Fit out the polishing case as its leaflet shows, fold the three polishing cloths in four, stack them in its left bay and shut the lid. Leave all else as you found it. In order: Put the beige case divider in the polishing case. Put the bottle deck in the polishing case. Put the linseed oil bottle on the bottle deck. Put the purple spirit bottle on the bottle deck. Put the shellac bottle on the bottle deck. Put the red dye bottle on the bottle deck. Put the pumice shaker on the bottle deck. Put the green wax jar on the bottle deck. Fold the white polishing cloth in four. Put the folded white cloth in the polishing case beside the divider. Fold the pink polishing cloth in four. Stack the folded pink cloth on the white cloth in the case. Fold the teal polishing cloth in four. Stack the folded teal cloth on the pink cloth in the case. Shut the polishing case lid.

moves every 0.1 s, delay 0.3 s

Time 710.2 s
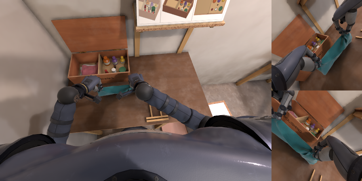C566 R496651325496599512471487595000t515538626i524553626m506553626r490543556l478542551e577625263 L450645318504599512473513404000t515463625i525454624m506450625r490457556l478458551e418623216 E494566

R502515484499500499500 L502513485499499501500
R502515484 L502513485
R501515484499500500500t502519493 L502513485499499500500
R501515484498500500500e505499492 L502514485498499500500
R502515485498500499500 L502514486
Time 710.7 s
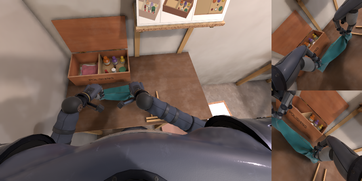C566 R497659316496599510471490595000t515538626i524553626m506553626r490543556l478542551e579625256 L451652310503599510475510404000t515463625i525454624m506450625r490457556l478458551e420620207 E494566

R502513488 L502513488499499501500
R501512490499500500500 L501512490499499501500
R501510492 L501509493499499500500
R500507495499500500500 L501506495499499500500
R500503497
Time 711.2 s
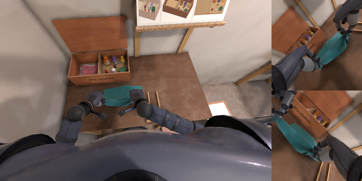C566 R497667309497600507471492595000t515538626i524552626m506553626r490543556l478542551e581625251 L451659303502600508476508403000t515463625i525454624m506450625r490457556l478458551e423618199 E494566

hold
R500500500
L500500500
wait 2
R500501504500499499500 L500502505
R500502508499499499500 L500503510500499500500
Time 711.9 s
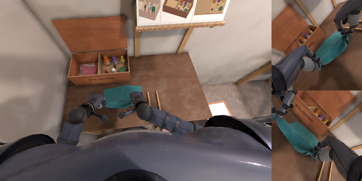C566 R497668307497600506471493595000t515538626i524552626m506553626r490543556l478542551e582625250 L452661301502600507477507403000t515463625i525454624m506450625r490457556l478458551e424618198 E494566

R501504512499499500500 L500505516500498500500
R501505515499498500500 L499506520500498500500
R501506516499498500500 L499507522500498500500
R500506516498498500500 L499507522500498500500
R500507516498498499500 L499508521500498500500
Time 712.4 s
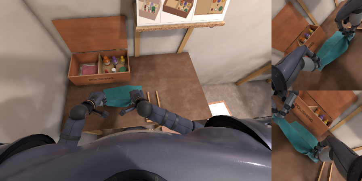C566 R498670312497600505469494595000t515538626i524552626m506553626r490543556l478542551e581625253 L452663308502600507479507402000t515463625i525454624m506450625r490457556l478458551e425621204 E494566

R500507516498498499500 L499509520500497500500
R500508515498498499500 L500510520500497500500
R501508515498498500500 L500511520500498500500
R500509514498498500500 L499512519500498500500e500505519
R500509515498498499500 L499513518500497500500e494503519
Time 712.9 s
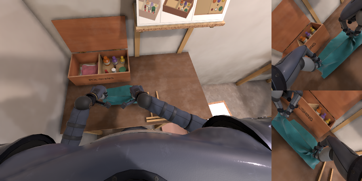C566 R498674320499600501465498594000t515538626i524552626m506553626r490543556l478542551e580625260 L451668319502600506483506402000t515463625i525454624m506450625r490457556l478458551e428625214 E494566

R500510514498498499500 L499515517500497500500e497503518
R500510514498498499500 L499515517500497500500e503503517
R500511512498498499500 L500516515499497500500e500502517
R500511512498498499500 L500516515e495501517
R500512512498498499500 L499518514500498500500e498501515
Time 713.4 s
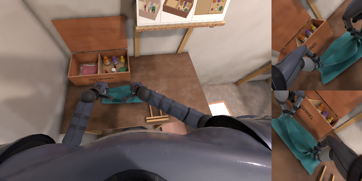C566 R498679328500600497461503592000t515538626i524552626m506553626r490543556l478542551e578624267 L451675329502600506488506401000t515463625i525454624m506450625r490457556l478458551e428627224 E494566

R499512512498498499500 L499518512500497500500e503501513
R500511510498498499500 L500516510e500501512
R500510508498499500500 L500513509501498500500e495500512
R500507505498499500500 L500511506e496499509
R500505504 L499507505500499500500
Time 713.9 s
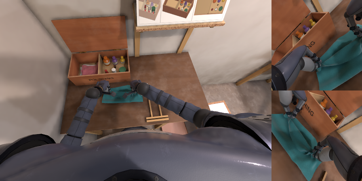C566 R498686334502600493458507591000t515538626i524552626m506553626r490543556l478542551e575623273 L451685336502600505492505400000t515463625i525454624m506450625r490457556l478458551e428628232 E494566

L500504502
hold
hold
hold
hold
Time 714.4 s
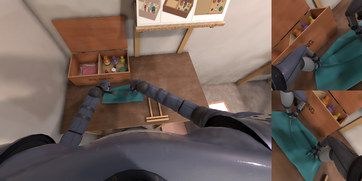C566 R498688336502600492457509590000t515538626i524552626m506553626r490543556l478542551e574623274 L451688338502600505494505400000t515463625i525454624m506450625r490457556l478458551e427628235 E494566

R500497498 L500496498
R500493495501500500500 L500491495500501500500
R500489492 L499486492500502501500
R499487490501500500500 L499483489499503501500
R499485489501500501500e508500497 L500482488499503500500
R499486489501500501500 L500481488
R500487488501500500500 L500482488499502500500
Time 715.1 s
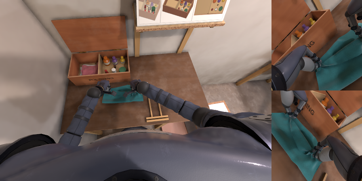C566 R498685333502600493457508590000t515538626i524552626m506553626r490543556l478542551e575623272 L450684335501600505492505400000t515463625i525454624m506450625r490457556l478458551e424627232 E494566

R499487487 L500482487499503500500
R499487487 L500484485499503500500
R500487487 L500485484499503500500
R500488486500500500500 L500485484499503500500
R500489486 L500486484499502500500
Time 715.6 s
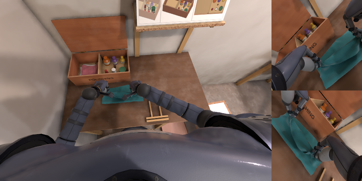C566 R497677327502600495457506590000t515538626i524552626m506553626r490543556l478542551e579623269 L450674328501600504487504401000t515463625i525454624m506450625r490457556l478458551e419625226 E494566

R500489486 L499486483499502500500
R499489486 L500486482499502500500
R499490485 L500486483498502500500
R499491485 L500487483498502500500
R499492484 L500488482499503500500
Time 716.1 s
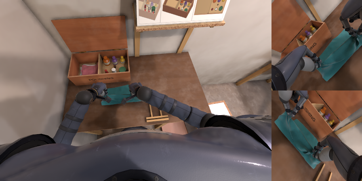C566 R497671319501600495457505590000t515538626i524552626m506553626r490543556l478542551e581623266 L450666320501600502483502402000t515463625i525454624m506450625r490457556l478458551e415622220 E494566

R500492483 L499489481499503500500
R500493483 L499491480498502500500
R499495483 L500492480498501501500
R499495483e502500494 L500493479498501501500
R500496483499500500500 L500494479498502500500
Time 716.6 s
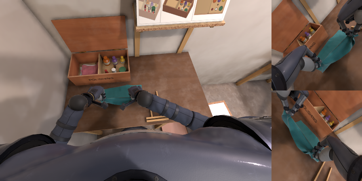C566 R497666311501600495457505590000t515538626i524552626m506553626r490543556l478542551e582624261 L450659310501600500479500402000t515463625i525454624m506450625r490457556l478458551e410619213 E494566

R500496482 L500495479498502500500
R499496482 L500495479
R499496482 L500495479498501501500
R499496483499500499500 L500495479498502501500
R500496485 L499495481
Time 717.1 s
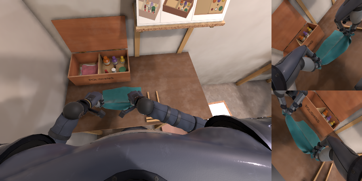C566 R496663302501600494457506590000t515538626i524552626m506553626r490543556l478542551e583624256 L450656298500600497476497403000t515463625i525454624m506450625r490457556l478458551e407614204 E494566

R500497488 L499496484498501500500
R500498490 L500498489
R500498493 L500498492
hold
R499500499
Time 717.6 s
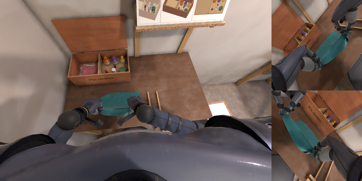C566 R496662294502600493457507590000t515538626i524552626m506553626r490543556l478542551e583625252 L450654288499600494474494404000t515463625i525454624m506450625r490457556l478458551e404609198 E494566

hold
R500500500
hold
hold
hold
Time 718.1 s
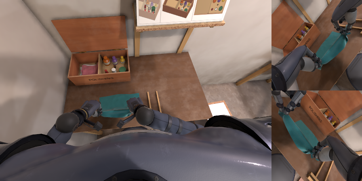C566 R496661292502600493457507590000t515538626i524552626m506553626r490543556l478542551e583625251 L450653287499600493474493404000t515463625i525454624m506450625r490457556l478458551e404608197 E494566

hold
R500503501 L500505501501500500500
R500508502501500501500 L499510502502500500500
R499512503502501501500 L499514505504499499500
R499514505 L498515510505498499500
R499513508502500501500 L497516514504498499500
R499512512e501499508 L497514516504498499500
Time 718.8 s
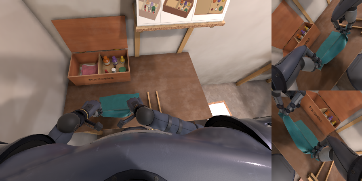C566 R496664293501600494457506590000t515538626i524552626m506553626r490543556l478542551e583625251 L449656288499600495474496404000t515463625i525454624m506450625r490457556l478458551e405608196 E494566

R498511514 L498512518504498499500
R498510515 L498511520503498499500
R498509515 L497511519502498499500
R498508514500499500500 L497511519502498500500
R498508514 L498511518501498500500
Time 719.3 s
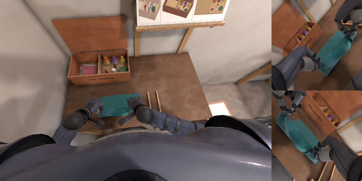C566 R495670298501600496458504591000t515538626i524552626m506553626r490543556l478542551e582625254 L448664296501600503478503403000t515463625i525454624m506450625r490457556l478458551e408612199 E494566

R498508515499499500500 L498512518501498500500
R499509515 L498513518500498500500
R499510515499500499500 L498513517500497500500
R498511514499499499500 L498514517500497500500
R498511513 L498515516500497500500
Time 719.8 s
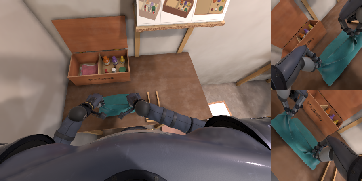C566 R494675306501600495456505590000t515538626i524552626m506553626r490543556l478542551e580625259 L447670306502600505481505402000t515463625i525454624m506450625r490457556l478458551e411617207 E494566

R499511513499499500500 L498516515
R499512512 L498517514499498500500
R498512512499499499500 L499518513499497500500
R498512511498499499500 L499517512499497501500
R499511510 L499516510499498501500
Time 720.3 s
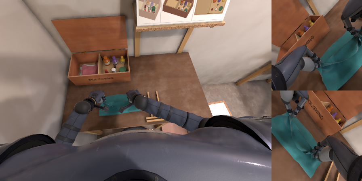C566 R493681313502600493455507589000t515538626i524552626m506553626r490543556l478542551e577625264 L446678315502600504486505401000t515463625i525454624m506450625r490457556l478458551e415621215 E494566

R500510508499500500500 L499514508499498500500
R499507506e497498507 L499511506
R499505504 L500507504499499500500
L500503502
hold
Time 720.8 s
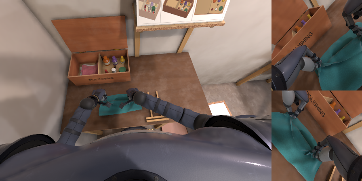C566 R493687319503600491455510589000t515538626i524552626m506553626r490543556l478542551e575624267 L445687320501600502490502401000t515463625i525454624m506450625r490457556l478458551e419624220 E494566

L500500500
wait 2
Rt502518494
R501500501t501511496i499498499m500497498r500499502l500500501
Rt500497498i500509500m500508499r500499504l501498505
R501499501500500499500t500488499i500518501m500515499r501497507
R500499501t500485499i500516499m500516499r500498507l501498506
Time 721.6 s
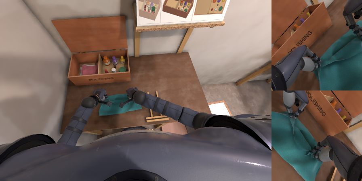C566 R492688319503600491454510589000t515538626i524552626m506553626r490543556l478542551e574624268 L445689321501600501491502400000t515462625i525454624m506449625r490457556l478458551e420625221 E494566

Ri500509499m500510500
R500500501t500495500m500503500r500500502l500500502
R501500501t500499500r500500502l500500501
R501499501l500500501
R501499501
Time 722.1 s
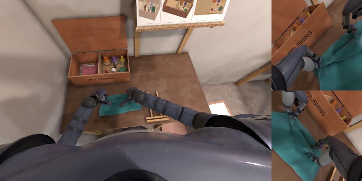C566 R493688320504599491455510589030t515525624i523570625m506570625r490540565l479539558e574624268 L445689321501600501491502400000t515462625i525454624m506450625r490457556l478458551e420625221 E494566

hold
hold
hold
R502493500501498501500
R505487500502497502500
R506484499503497502500
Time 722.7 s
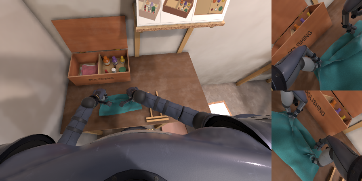C566 R493688320504599491455510589030t515524624i524570625m506569625r490540566l479539560e574624269 L445689321501600501491502400000t515462625i525454624m506449625r490457556l478458551e420624221 E494566

R506484497503497502500
R506484497504497502500
R506485497504497502500
R504491498
R501497499
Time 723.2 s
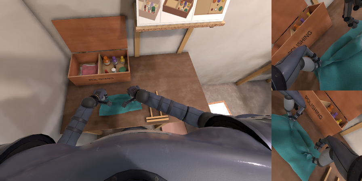C566 R495681320501600495450505586030t515524624i524570625m506569625r490540566l479539560e581623268 L445689321501600501491502400000t515462625i525454624m506450625r490457556l478458551e420624221 E494566

hold
hold
hold
R500503498t500501500
R499506497t501506499i500498500m500498500r500501498l500500499
R498509495501500501500t500501500i500501500m500500501r500501500l501500500
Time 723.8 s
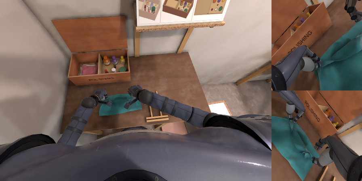C566 R497677319500600498448502585030t515524624i524570625m506569625r490540566l479539560e584622267 L445689321501600501491502400000t515462625i525454624m506450625r490457556l478458551e420624221 E494566

R497511494502500501500t500505500i500498500m500498500r500500499l500500499
R496512493t500499500i500499500m500499500r500500501l500500501
R497513494501500501500t500505499i500497500m500497499r500500499l500500499
R498514496t500497500i500499500m500501500r500500501l500500501
R499514498t500497501m500501500
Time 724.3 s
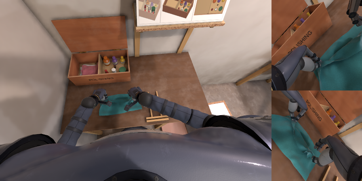C566 R496682317499600500448500585025t515528624i524569625m506568625r490540565l479539559e582623264 L445689321501600501491502400000t515462625i525454624m506450625r490457556l478458551e420624221 E494566

R500512499i500501500
R500510499
R500508500
R500506500e500500502
hold
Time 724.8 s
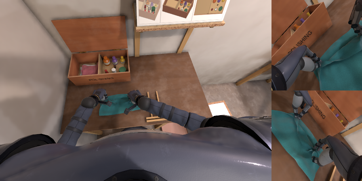C566 R495689316498600500448499585027t515526624i524568625m506568625r490540566l478539560e581624262 L445689321501600501491502400000t515462625i525454624m506450625r490457556l478458551e420624221 E494566

hold
R500500500
hold
hold
Rt500506500i500496500m500496500
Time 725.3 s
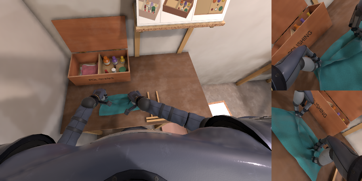C566 R495691316498600501448499585027t515526624i524568625m506568625r490540566l478539560e580624262 L445688321501600501491502400000t515462625i525454624m506450625r490457556l478458551e420624221 E494566

hold
R500500501t500506500i500496500m500496500
Rt500505500i500496500m500495500
Rt500504500i500496500
Rt500505500i500496500m500495500
Rt500505500i500496500m500495500
Rt500505500i500496500m500495500
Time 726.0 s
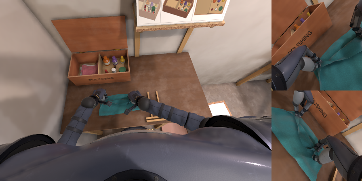C566 R495691316498600500448499585012t515534625i524561625m506562625r490540566l478539560e580624263 L445688321501600501491502400000t515462625i525454624m506450625r490457556l478458551e420624221 E494566

Rt500505500i500496500m500495500
Rt500505500i500496500m500495500
Rt499506500i500495500m500494500
Rt499507499i500495500m500493499
Ri500494500m500492499
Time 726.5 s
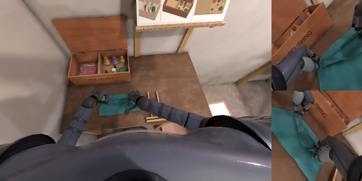C566 R495691316498600501448499585001t516540625i524556625m506556626r490540566l478539560e580624263 L445688321501600501491502400000t515462625i525454624m506450625r490457556l478458551e420624221 E494566

Rt499503498i500493498m500497498
Rt500507498i499496499m499495498
Rt500513496i498495498m499493496r500500498l501500498
Rt501517495i497494498m499491496r500500497
Rr500500497l501501497
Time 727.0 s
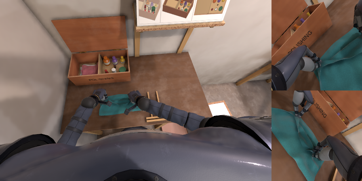C566 R495690316498600501448499585000t515538626i525551626m507553627r490540566l478539560e580624263 L445688321501600501491502400000t515462625i525454624m506450625r490457556l478458551e420624221 E494566

Rr500500497
R500500500r500500497l501500497
R499500501r500500497l500500498
Rr500500497l500500498
Rr500500497l500500498
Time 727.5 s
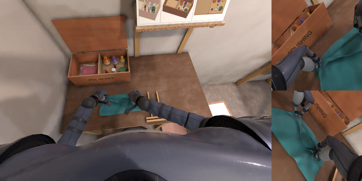C566 R495690316498600501448499585000t515539626i524552626m507552627r490540562l479540556e580624263 L445688321501600501491502400000t515463625i525454624m506450625r490457556l478458551e420624221 E494566

Rl500501498
R499500501r500501498l500501498
Rr500501498l500501498
hold
R500500501r500501499l500501499
hold
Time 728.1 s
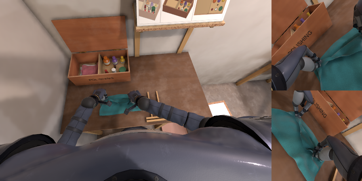C566 R494690316498600500448499585000t515539626i524552626m507552627r490541558l478541552e580624263 L445688321501600501491502400000t515463625i525454624m506450625r490457556l478458551e420624221 E494566

Rr499502499
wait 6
R500498501 L500499500
R501495502499500499500 L500497500499500500500
R502491503498501499500 L500495500498500500500
R503488504498501499500 L500494500498500500500
R503488505497502498500 L500495499498500501500
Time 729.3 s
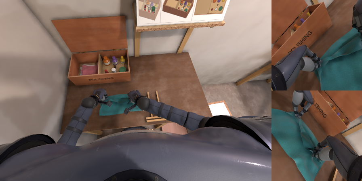C566 R494690317498600500448499585000t515539626i524552626m507552627r490543556l478542551e580624264 L445688321501600501491501400000t515463625i525454624m506450625r490457556l478458551e420624221 E494566

R503489505496502498500 L500494499497499501500
R503491505496502498500t501516495 L500494499497499500500
R504494506497502498500 L499495499497500500500
R503495506497503498500 L499496499498500500500
R503494507496503498500 L500495499498499500500
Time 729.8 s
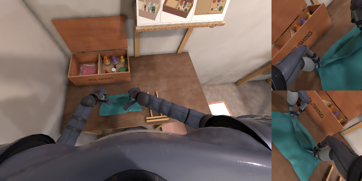C566 R496684319501600495450505587000t515539626i524552626m507551626r490543556l478542551e580623267 L445685321500600497491497400000t515463625i525454624m506450625r490457556l478458551e419625222 E494566

R503495506497502498500 L500496499498499500500
R503496505498501498500 L501496500498500500500
R502497504498501499500 L500497499498500500500
hold
R501499501499501500500
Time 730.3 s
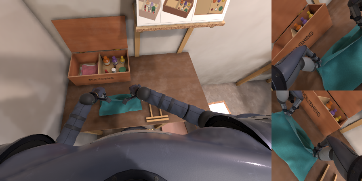C566 R498681322505599489455512588000t515540626i524552626m507551627r490543556l478542551e579622270 L445683320501600493492493401000t515463625i525454624m506450625r490457556l478458551e419625224 E494566

hold
hold
hold
hold
hold
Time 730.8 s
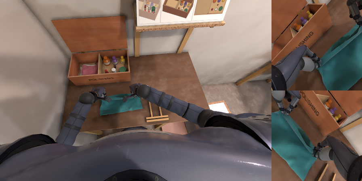C566 R498681323505599487456514589000t515540626i524552626m507551627r490543556l478542551e579622271 L445682320501600492492492401000t515462625i525454624m506450625r490457556l478458551e419625224 E494566

R500502502 L500501501499500501500
R501505504500501499500 L500503502
R501508506499501499500 L500506504498500500500
R501509506499501500500 L499508505497500500500
R501510506499501500500 L498509504
R501511505 L498509503498500500500
R500510504500501500500 L499508502
